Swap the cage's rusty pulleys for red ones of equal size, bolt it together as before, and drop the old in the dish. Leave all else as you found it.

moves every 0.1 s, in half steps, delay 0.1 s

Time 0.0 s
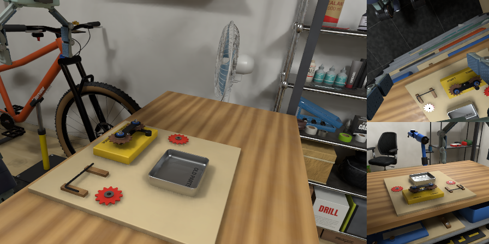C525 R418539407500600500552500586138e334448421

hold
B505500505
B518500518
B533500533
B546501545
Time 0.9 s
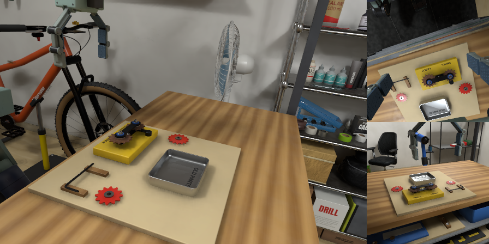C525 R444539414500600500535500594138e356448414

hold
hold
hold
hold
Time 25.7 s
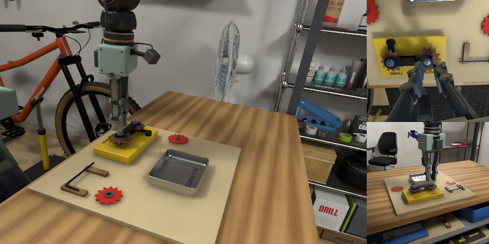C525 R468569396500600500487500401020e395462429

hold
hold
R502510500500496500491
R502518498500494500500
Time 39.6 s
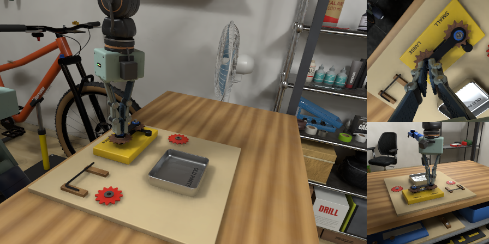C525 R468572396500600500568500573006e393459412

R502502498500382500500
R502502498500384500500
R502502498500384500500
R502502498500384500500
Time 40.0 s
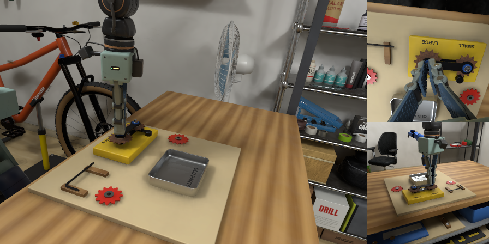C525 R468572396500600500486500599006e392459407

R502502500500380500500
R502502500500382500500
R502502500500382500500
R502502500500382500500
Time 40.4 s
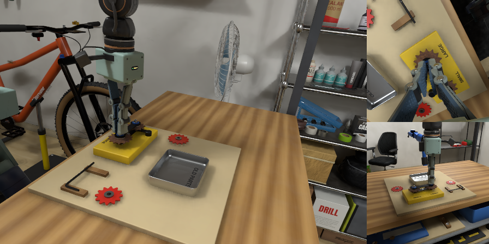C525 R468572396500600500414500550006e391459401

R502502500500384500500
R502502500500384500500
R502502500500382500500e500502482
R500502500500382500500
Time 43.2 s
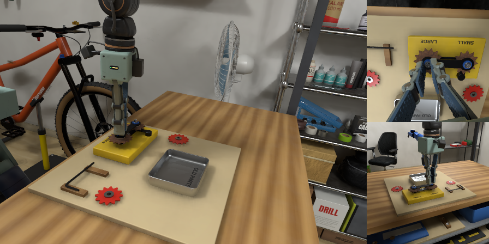C525 R468572396500600500525500597013e392459408

R500500500500616500500
R500500500500618500500
R500500500500616500500
R500500500500616500500
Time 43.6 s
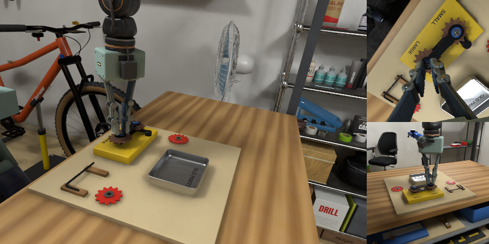C525 R468572396500600500586500551013e393459412

R500500500500618500500e505504531
R500500500500618500500
R500500502500618498500
R500500500500618498500
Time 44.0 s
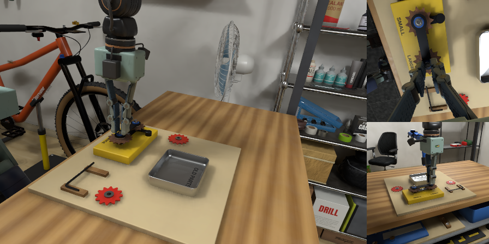C525 R468572396500600500589500454013e394460419

R500502500500618500500
R500502500500616500500
R500502500500612500500
R498502500500594500500
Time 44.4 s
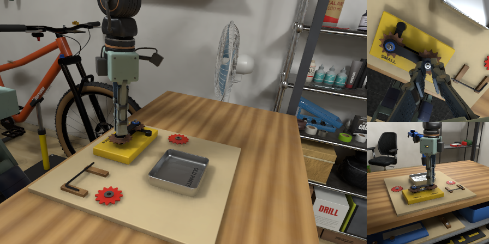C525 R468572396500600500531500405013e395461424

R500502500500566500487
R500500500500536500500
R500500500500508500500
R500502500500478500500
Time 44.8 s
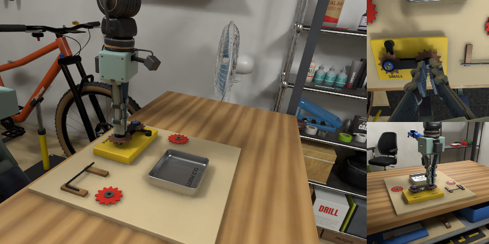C525 R468572396500600500489500401007e396463428

R500502500500448500500
R500502500500416500500
R500502500500394500500
R500502500500386500500
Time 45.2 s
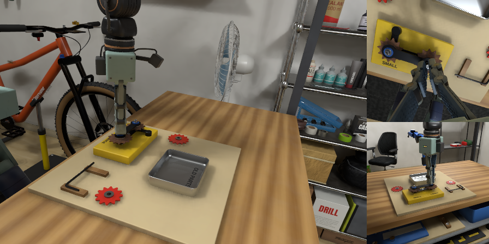C525 R468572396500600500537500407006e395462425

R500502500500384500500
R500502498500382500500
R500502498500384500500
R500502498500384500500
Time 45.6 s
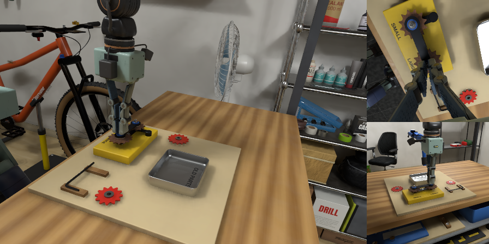C525 R468572396500600500596500471006e394460418

R500502498498384500500
R500502498498384500500
R502502498500382502500
R502502498500382502500
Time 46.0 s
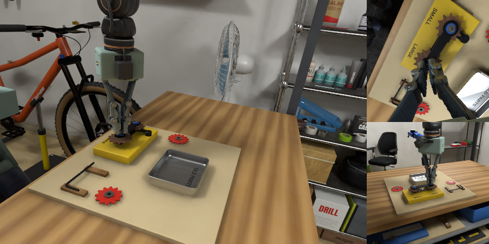C525 R468572396500600500583500556006e393459413

R502502498500382500500
R502502498500382500500
R502502498500384500500
R502502498500382500500
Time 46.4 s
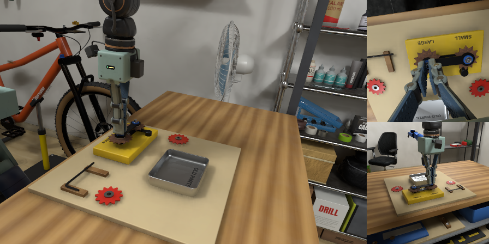C525 R468572396499600500508500600006e392459408

R502500500500382500500
R502502500500382500500
R502502500500382500500
R502500500500382500500e498502484
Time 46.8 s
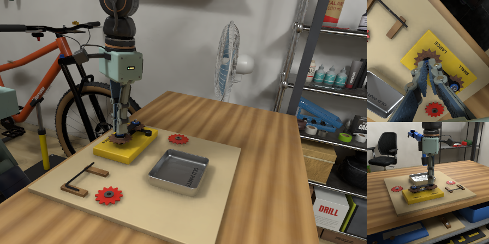C525 R468572396500600500420500560006e391459401

R502500500500382500500
R502502500500382500500
R502502500500384500500
R502502500500384500500
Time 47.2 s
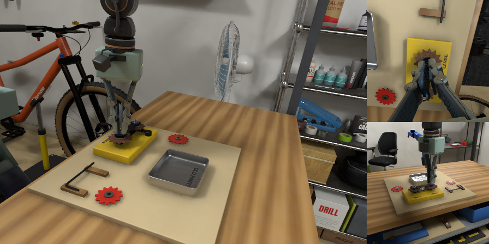C525 R468572396500600500403500475006e391460397

R502502500500382500500
R500502500500382500500
R500502500500388500500
R500502500500408500500
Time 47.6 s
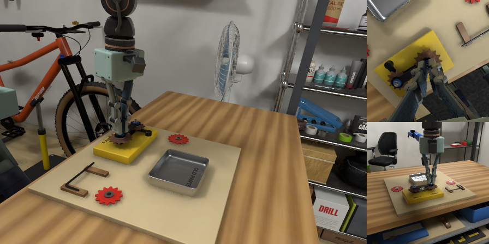C525 R468572396500600500450500414006e390461392

R500502500500434500500
R500502500500464500500
hold
hold
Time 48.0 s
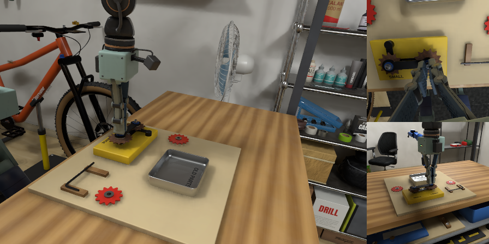C525 R468571396500600500489500401006e390461389

R500500500500526500510
R500498500500554500507
R500498500500584500500
R500500500500606500500
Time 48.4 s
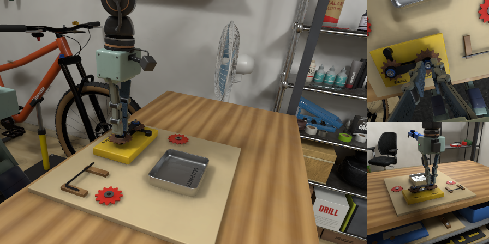C525 R468571396500600500462500407013e390461390

R500500500500616500500
R500500500500618500500
R502500500500618500500
R502500500500618500500
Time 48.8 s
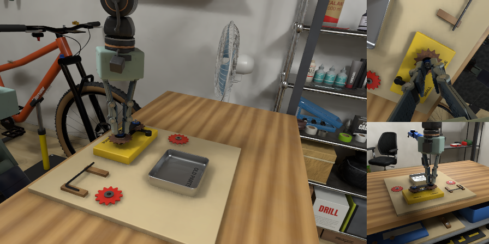C525 R468571396500600500405500470013e390460395

R500500500500616500500
R500500500500618500500
R500500500500618500500
R500500500500618500500
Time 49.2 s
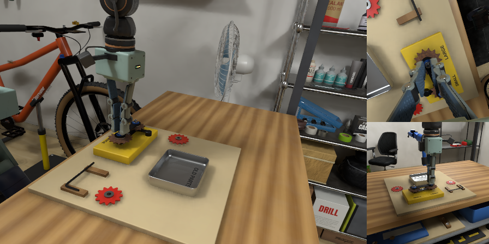C525 R468571396500600500417500556013e391459401

R500500500500616500500
R500500500500616500500
R500500500500618500500
R500500500500618500500
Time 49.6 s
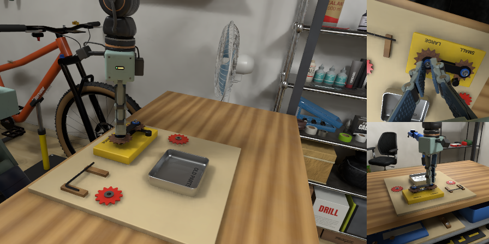C525 R468571396500600500491500600013e392459405

R500500500500618500500
R500500500500616500500
R498500500500618500500e505502531
R498500500500616500500
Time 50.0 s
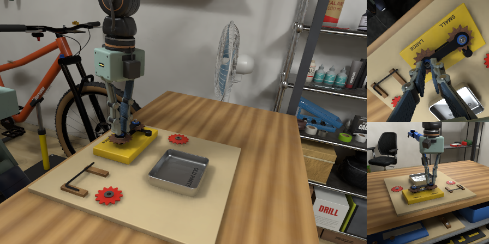C525 R468571396500600500580500560013e393459412

R500500500500616500500
R500502500500618500500
R500502500500616500500
R500500500500616500500
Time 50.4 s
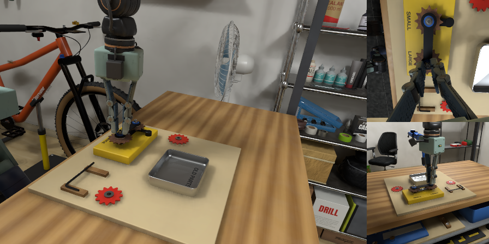C525 R468572396500600500599500486013e394460416

R500498500500618500500
R500500500500618500500
R500502500500618500500
R500502500500614500500
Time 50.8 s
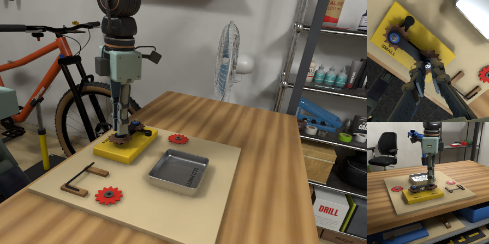C525 R468572396500600500551500414013e395461422

R500502500500592500500
R500502500500566500487
R500502500500536500500
R500500500500508500500
